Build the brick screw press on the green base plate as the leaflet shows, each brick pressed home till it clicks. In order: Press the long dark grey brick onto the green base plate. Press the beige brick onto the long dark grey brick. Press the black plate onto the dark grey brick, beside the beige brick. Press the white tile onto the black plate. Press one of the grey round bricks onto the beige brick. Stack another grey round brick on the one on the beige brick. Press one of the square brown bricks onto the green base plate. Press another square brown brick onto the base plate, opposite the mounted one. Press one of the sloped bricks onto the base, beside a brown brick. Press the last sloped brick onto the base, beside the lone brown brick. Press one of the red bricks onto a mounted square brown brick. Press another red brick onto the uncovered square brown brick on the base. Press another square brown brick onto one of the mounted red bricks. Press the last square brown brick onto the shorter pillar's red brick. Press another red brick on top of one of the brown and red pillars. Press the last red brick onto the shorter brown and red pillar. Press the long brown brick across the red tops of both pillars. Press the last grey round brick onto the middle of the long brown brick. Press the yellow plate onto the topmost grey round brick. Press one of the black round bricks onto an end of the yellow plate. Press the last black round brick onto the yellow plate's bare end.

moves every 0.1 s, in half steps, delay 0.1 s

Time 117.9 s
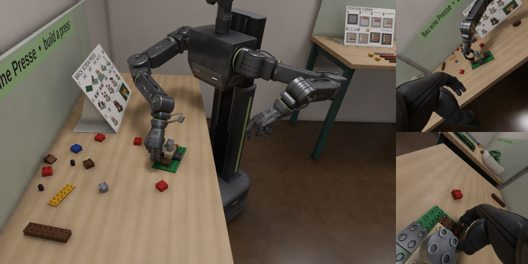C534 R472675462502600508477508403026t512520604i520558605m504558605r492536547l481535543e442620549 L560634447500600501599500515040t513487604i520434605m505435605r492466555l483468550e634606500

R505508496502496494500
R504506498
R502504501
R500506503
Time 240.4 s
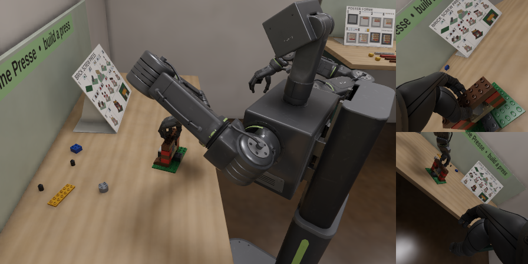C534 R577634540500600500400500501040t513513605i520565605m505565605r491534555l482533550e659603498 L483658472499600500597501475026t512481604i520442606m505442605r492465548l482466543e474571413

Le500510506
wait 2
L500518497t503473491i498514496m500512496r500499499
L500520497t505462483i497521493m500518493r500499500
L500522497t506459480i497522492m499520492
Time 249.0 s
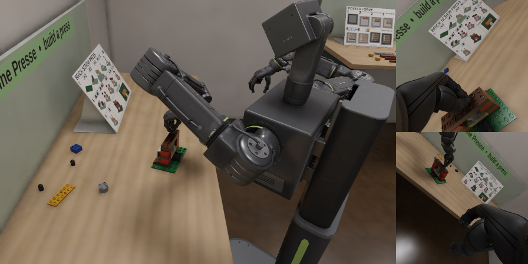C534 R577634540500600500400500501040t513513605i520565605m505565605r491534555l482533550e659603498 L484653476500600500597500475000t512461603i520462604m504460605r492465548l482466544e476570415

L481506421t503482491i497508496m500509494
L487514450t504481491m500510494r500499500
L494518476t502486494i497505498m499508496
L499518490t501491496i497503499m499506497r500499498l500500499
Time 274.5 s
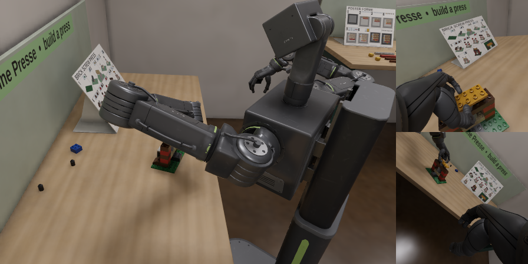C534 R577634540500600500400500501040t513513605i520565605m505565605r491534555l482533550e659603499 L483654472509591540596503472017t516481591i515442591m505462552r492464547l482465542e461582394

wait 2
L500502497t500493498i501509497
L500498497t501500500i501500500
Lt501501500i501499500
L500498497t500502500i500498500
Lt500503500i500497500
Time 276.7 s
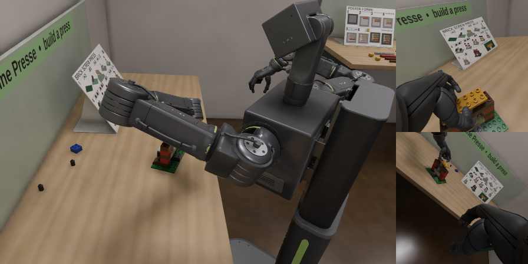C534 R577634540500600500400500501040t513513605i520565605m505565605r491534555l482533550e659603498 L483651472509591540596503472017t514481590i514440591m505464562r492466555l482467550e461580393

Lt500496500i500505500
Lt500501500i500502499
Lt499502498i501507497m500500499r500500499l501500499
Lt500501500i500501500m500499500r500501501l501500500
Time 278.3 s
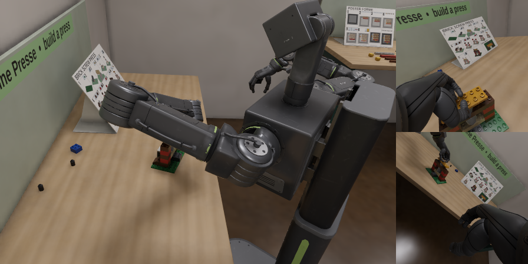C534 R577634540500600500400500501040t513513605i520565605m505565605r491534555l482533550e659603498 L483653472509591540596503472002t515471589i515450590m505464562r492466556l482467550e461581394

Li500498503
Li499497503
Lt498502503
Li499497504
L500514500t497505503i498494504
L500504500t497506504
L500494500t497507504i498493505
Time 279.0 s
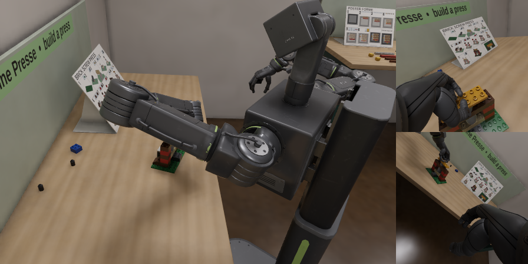C534 R577634540500600500400500501040t513513605i520565605m505565605r491534555l482533550e659603498 L483653472509591540596503472002t515471589i515450589m505464562r492466556l482467550e461581394

L500484500t497507504i498492505
L499476496t498507503i498492504
L493462480499506501500i499498500
L480446456496512501500t501499499i501503498
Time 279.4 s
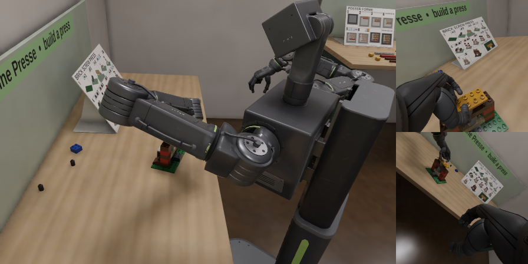C534 R577634540500600500400500501040t513513605i520565605m505565605r491534555l482533550e659603498 L483651472509591540596503472013t513478593i514442594m505464562r492466556l482467550e461580393

L460442428491520502500t502496498i501505498e495454386
L442448405490526504500e500460353
L428456390488530505500i500502499e508474329
L426462384487532506500e515504318
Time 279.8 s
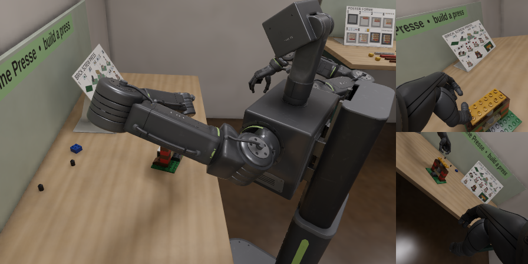C534 R577634540500600500400500501040t513513605i520565605m505565605r491534555l482533550e659603498 L476642461512593534592503461008t514475591i515446592m505464562r492466556l482467550e460573378

L426466381487532506500e525532317
L429470378487532506500e534560322
L435474376487532506500e547572333
L439476372487532506500e558584346
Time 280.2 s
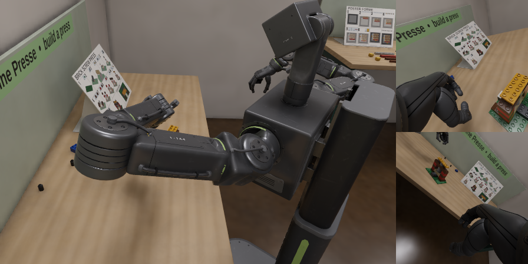C534 R577634540500600500400500501040t513513605i520565605m505565605r491534555l482533550e659603498 L463636441514596525584503445007t514474591i515447592m505464562r492466556l482467550e463577347

L447478368487532509500
L453480366487532509500
L463480362488532511500
L470482361488532511500
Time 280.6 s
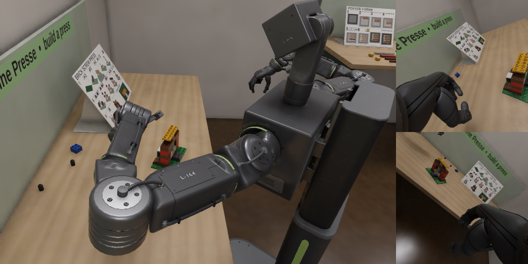C534 R577634540500600500400500501040t513513605i520565605m505565605r491534555l482533550e659603498 L455633419513598517572502431007t514474591i515447592m505464562r492466556l482467550e474591323

L480486357488532511500
L487490356488532511500
L494492355488532511500
L500496356488532511500e592554456
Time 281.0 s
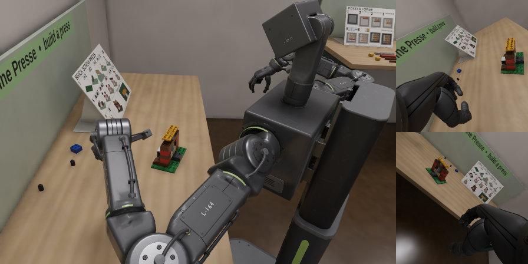C534 R577634540500600500400500501040t513513605i520565605m505565605r491534555l482533550e659603499 L451631396509599510559503419007t514474591i515447592m505464562r492466556l482467550e489606309

L503500356488532511500e593532460
L504506357488532511500e593510463
L503510374490528509500e578490471
L500514398493522507500e562478477
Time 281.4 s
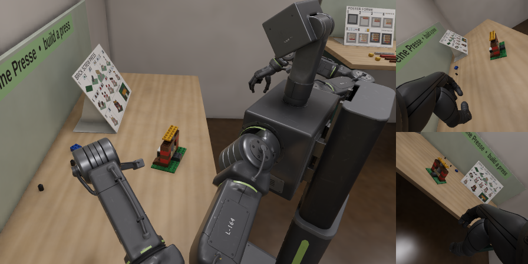C534 R577634540500600500400500501040t513513605i520565605m505565605r491534555l482533550e659603499 L451631373503600504543502410007t514474591i515447592m505464562r492466556l482467550e505614302

L498514429494516505500e542478484
L497514454496510504500e525480492
L497510476
hold
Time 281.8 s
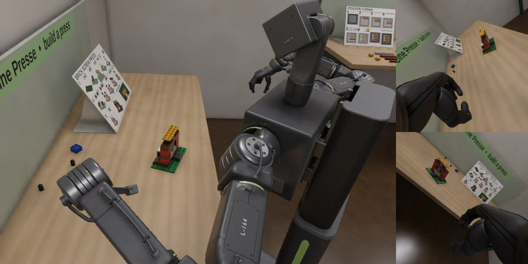C534 R577634539500600500400500501040t513513605i520565605m505565605r491534555l482533550e659603499 L451633361500600501535501406007t514474591i515447592m505464562r492466556l482467550e514612298

L499502496497502500500
hold
hold
L500498500500500500500
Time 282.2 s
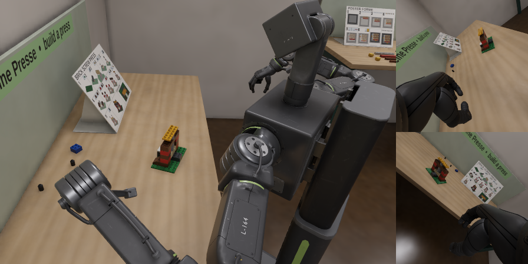C534 R577634539500600500400500501040t513513605i520565605m505565605r491534555l482533550e659603499 L450634360500600500534500406007t514474591i515447592m505464562r492466556l482467550e515611298

B501499503
B503498511
L501500501 B507495524
B512492536
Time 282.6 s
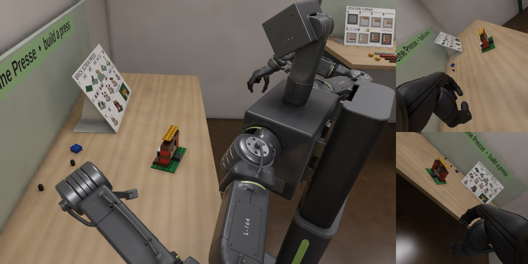C534 R574634540500600500400500499040t513513605i520565605m505565605r491534555l482533550e657603500 L451633358500600500536500407007t514474591i515447592m505464562r492466556l482467550e516611298

B516490548
B518489558
B521487567
B523485573
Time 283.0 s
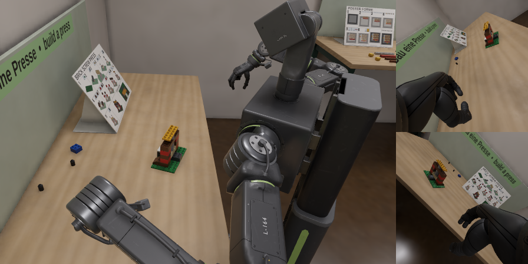C534 R551634546500600500401500484040t513513605i520565605m505565605r491534555l482533550e641603516 L456634348500600500549500413007t514474591i515447592m505464562r492466556l482467550e528611297

B524485577
B525485579
B525485578
B524485576
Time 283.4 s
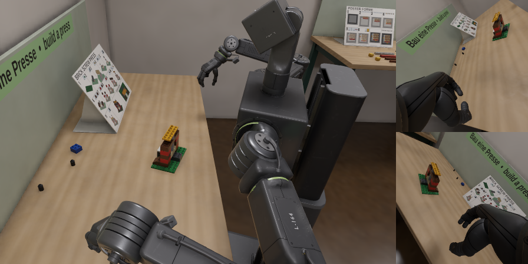C534 R515634547500600500407500462040t513513605i520565605m505565605r491534555l482533550e610603539 L467634333500600500568500426007t514474591i515447592m505464562r492466556l482467550e548611300

B523486572
B521487565
B518489556
B514491546
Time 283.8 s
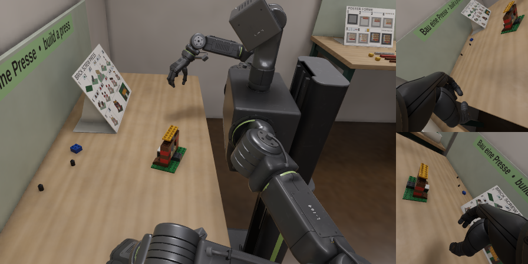C534 R482634542500600500417500444040t513513605i520565605m505565605r491534555l482533550e576603553 L479634322500600500581500441007t514474591i515447592m505464562r492466556l482467550e566611306

B510493535
B507495522
hold
hold
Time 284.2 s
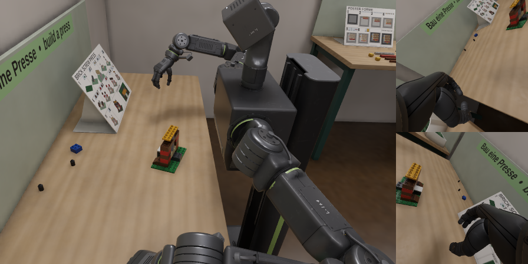C534 R469634537500600500422500437040t513513605i520565605m505565605r491534555l482533550e558603557 L485634318500600500586500449007t514474591i515447592m505464562r492466556l482467550e574611311

hold
hold
hold
hold
R485494485500498500500t500505500i500495500m500495500
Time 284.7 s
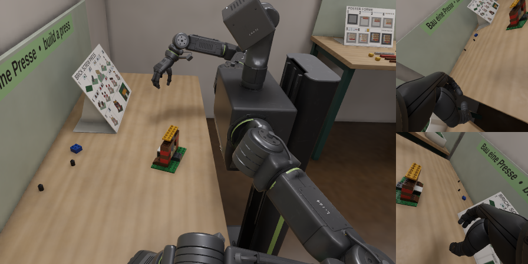C534 R469634537500600500422500437040t513513605i520565605m505565605r491534555l482533550e558603557 L485634318500600500586500449007t514474591i515447592m505464562r492466556l482467550e574611311

R469488467
R444490440500496500500t500502500i500499500m500499500
R425500419500494500500t500510498i500495499m500496499r500500499l500500499
R412512405500492500500t500502500i500499500m500499500r500500501l501500500
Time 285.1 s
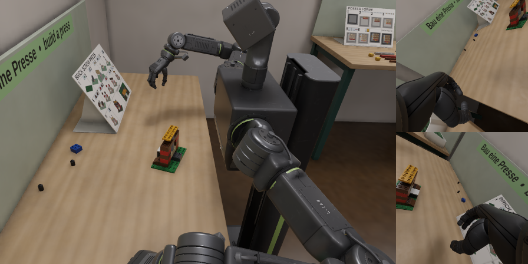C534 R463633531500600500423500436032t513517605i520562605m505562605r491534555l482533550e553602559 L485634318500600500586500449007t514474591i515447592m505464562r492466556l482467550e574611311

R408520399500490500500t500506499i500496499m500497499r501500500l500500499
R406528400498492502500t500497501i500501501m500501501r500500501l500500501
R408532399498492502500i500501500
R408538399498492502500
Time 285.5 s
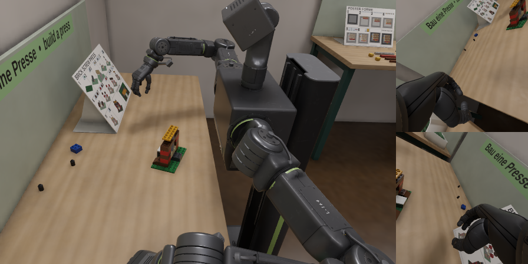C534 R448636515501600500426501432026t513521604i520559605m505560605r492534555l482533550e533600562 L485634318500600500586500449007t514474591i515447592m505464562r492466556l482467550e574611311

R408540399500492502500
R410542399500492502500
R410544401500492502500l500500499e372506459
R410546401500492502500e378510451
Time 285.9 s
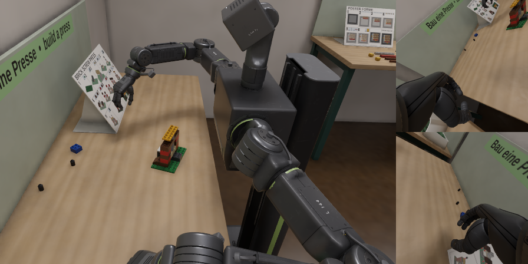C534 R433643499501600500430501429029t513519605i520560605m505560606r492534556l482533551e512600558 L485634318500600500586500449007t514474591i515447592m505464562r492466556l482467550e574611311

R410548403500492502500e380508441
R412548403500492502500
R412548405500492504500
R412552405500492504500
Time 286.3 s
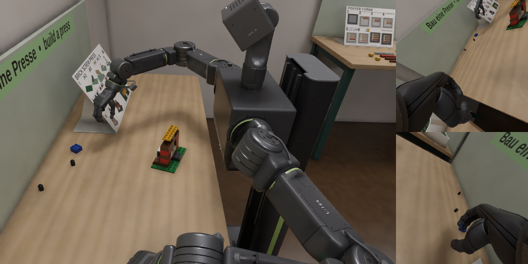C534 R418651483501600500433501425029t513519605i520560605m505560606r492534556l482533550e491602549 L485634318500600500586500449007t514474591i515447592m505464562r492466556l482467550e574611311

R412554405500492504500
R412558407500492502500
R417558411498492502500
R429552425
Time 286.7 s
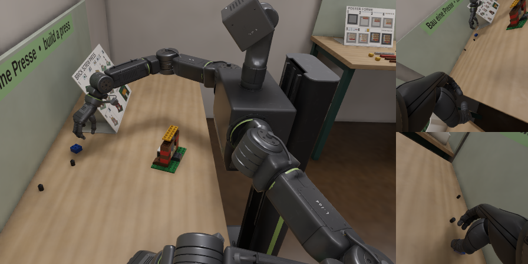C534 R403660467501600500437501422029t513519605i520560605m505560606r492534556l482533550e475606535 L485634318500600500586500449007t514474591i515447592m505464562r492466556l482467550e574611311

R444546440500496502500
R462534459500496504500
R475524475
R488512488
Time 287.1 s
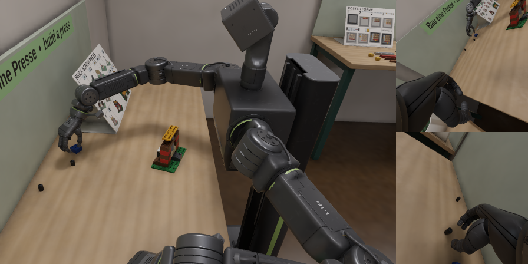C534 R394667457501600500440501420029t513519605i520560605m505560606r492534556l482533550e466611521 L485634318500600500586500449007t514474591i515447592m505464562r492466556l482467550e574611311

R494506496
hold
hold
hold
hold
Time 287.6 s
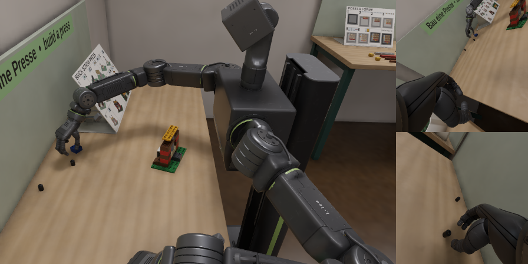C534 R392668456500600500440500420029t513519605i520560605m505560606r492534556l482533550e465613518 L485634318500600500586500449007t514474591i515447592m505464562r492466556l482467550e574611311

hold
R502498502
R502496504
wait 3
R504510496500512500500e498494498
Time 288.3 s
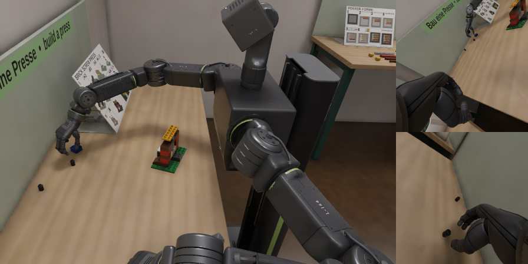C534 R393668456500600500440500420029t513519605i520560605m505560606r492534556l482533550e465613519 L485634318500600500586500449007t514474591i515447592m505464562r492466556l482467550e574611311

R504522490500526500500e498494496
R505532486500536500500e496494494
R503534484500538500500
R504536488500530500500
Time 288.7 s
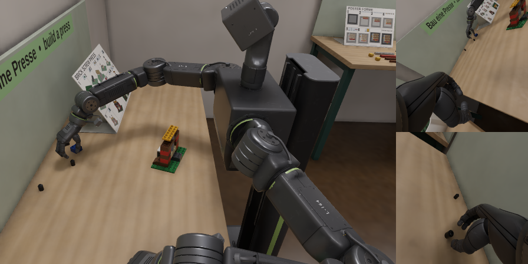C534 R393672455500600500429500429029t513519605i520560605m505560606r492534556l482533550e465612518 L485634318500600500586500449007t514474591i515447592m505464562r492466556l482467550e574611311

R504534492500522500500
R502532498
R502528500
R502518502
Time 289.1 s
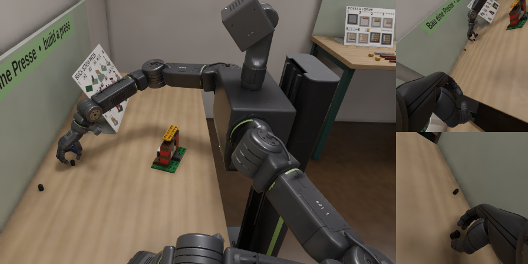C534 R393677453500600500421501438029t513519605i520560605m505560606r492534556l482533550e464613517 L485634318500600500586500449007t514474591i515447592m505464562r492466556l482467550e574611311

hold
R502502502
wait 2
Rt500507500i500495501m500494500
Rt500512500i500490501m500488500
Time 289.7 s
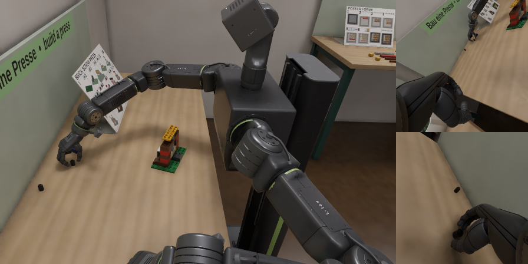C534 R393679453500600500421500439029t513519605i520560605m505560606r492534556l482533550e464614516 L485634318500600500586500449007t514474591i515447592m505464562r492466556l482467550e574611311

Rt500507500i500492500m500493500
Rt500507498i500496498m500496498r500500499
Rt501511497i500495498m500495498r500500497l501500498
Rt500508498i500497499
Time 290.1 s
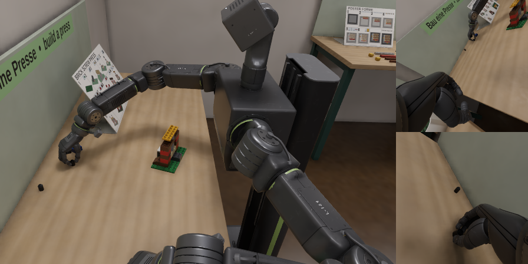C534 R393679453500600500421500439012t513527605i520551605m505552605r492534556l482533550e464614516 L485634318500600500586500449007t514474591i515447592m505464562r492466556l482467550e574611311

R502494502i499496499r500500497l501500498
R502488502l501500498
R508470498500502500500t500507498r500500498
R520450491498504500500r500500498l500500498
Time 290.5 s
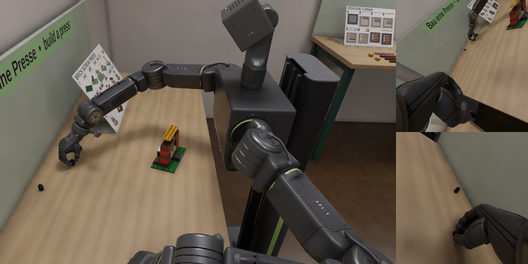C534 R393679453500600500421500438009t513529605i520551605m505551606r492534552l483533547e464614516 L485634318500600500586500449007t514474591i515447592m505464562r492466556l482467550e574611311

R537426481498506500500t500508497r500500498
R557404470500510502500m500495498r500500498l500500498e509446530
R573392461500512502500t500509497i500496499r500501498l500501498e509440528
R582388457500514502500t500510497m500494497e505440518
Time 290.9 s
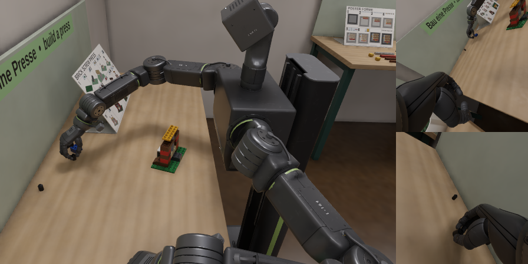C534 R398669450500600500419500441009t513529604i519551605m505551606r492533550l482533545e465609520 L485634318500600500586500449007t514474591i515447592m505464562r492466556l482467550e574611311

R584404457500512500500r500501499e504450512
R577430461500510500500r500501499l500501499
R559458470500508500500
R535480483
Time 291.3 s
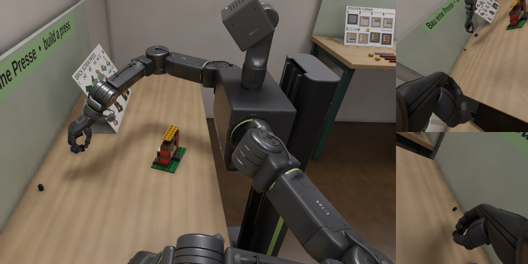C534 R411652443498600500415498447009t513529604i520550605m506551605r492535548l482534543e466600523 L485634318500600500586500449007t514474591i515447592m505464562r492466556l482467550e574611311

hold
Rr499501499l500501500
R504498502
hold
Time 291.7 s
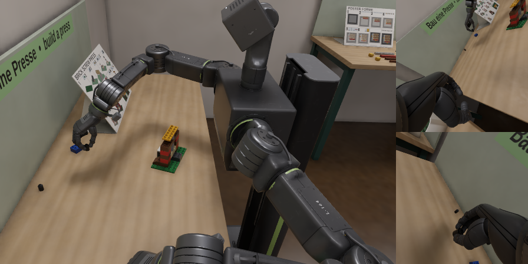C534 R415650441498600500414499449009t513529604i520550605m506551605r491536547l482535543e466599522 L485634318500600500586500449007t514474591i515447592m505464562r492466556l482467550e574611311

hold
Lt510495501i500494502m500500502r500500501
Lt529482499i497470507m499490527r500502512l500501503
Lt538467490i501448500m497454543r497480539l497494525
Lt529457479i507446488m499417523r494437540l489464537
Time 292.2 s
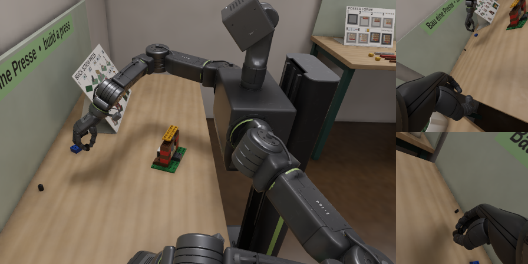C534 R415650441498600500414499449009t513529604i520550605m506551605r491536547l482535543e466599522 L485634318500600500586500449008t535464592i513427599m504460581r492468565l482468553e574611311

Lt507455471i507465483m500420494r494413509l482436519
Lt493469479i507485489l487439495
Lt490485489i503497497m500491493r500479489l496470489
Lt494498500i499509509m500504503r500499498l500490492
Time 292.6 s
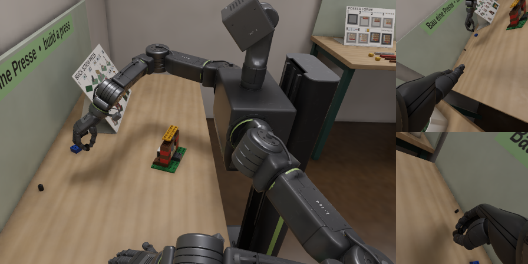C534 R415650441498600500414499449009t513529604i520550605m506551605r491536547l482535543e466599522 L485634318500600500586500449026t552416563i521381583m504374589r485383587l466404578e574611311

Lt497512508i493533522m499535516r500517510l501503502
Lt491525512i493558522m500573502r503557509l505529511
Rt501510497 Lt481534507i496561512m501577471r506577480l512559499
Lt474536497i500545500m502547458r505559460l513557474
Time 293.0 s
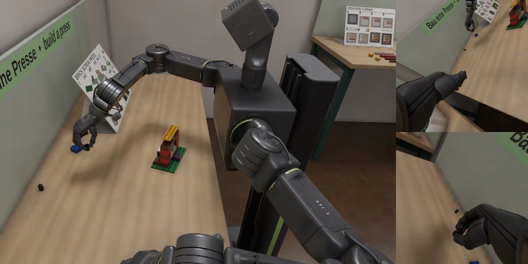C534 R415650441498600500414499449009t513529604i520550605m506551605r491536547l482535543e466599522 L485634318500600500586500449000t542431573i514426608m503434602r487426600l470421586e574611311

Lt481525495m501514470r503523462l505534467
Lt489512496i500508498
Lt495505498i500503499r500500494l503500491
Li500502499l501499495
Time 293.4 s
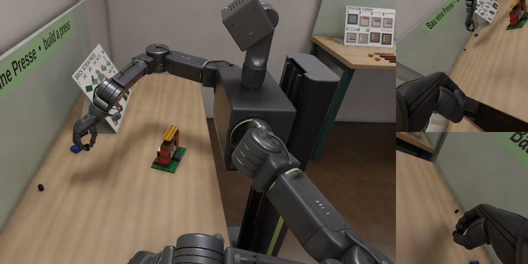C534 R415650441498600500414499449009t513529604i520550605m506551605r491536547l482535543e466599522 L485634318500600500586500449000t520460569i514457605m505463563r492467557l480468554e574611311

Lt498502499 B498501494
Li500502500 B496503483
R502498502 Li500500501 B492505470
B489507459
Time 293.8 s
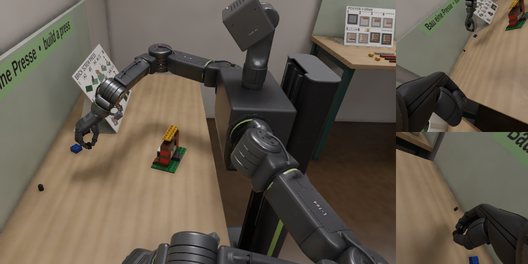C534 R416650445498600500413499451009t513529604i520550605m506551605r491536547l482535543e469599524 L482634319500600500584500446000t517462568i514460605m505463563r491467556l481467550e573611310

B487508449
B485510439
B482512431
B481513426
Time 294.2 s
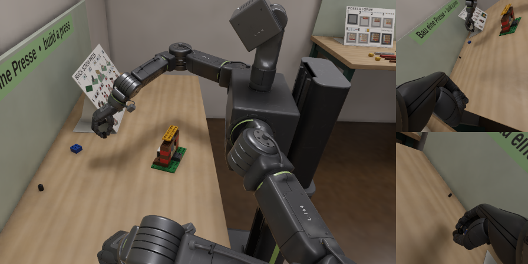C534 R426650463499600500406499466009t513529604i520550605m506551605r491536547l482535543e488599532 L471634329500600500575500434000t517463567i515461604m505463563r491467556l481467550e560611306

B480513422
B480514420
B480514420
B481513423
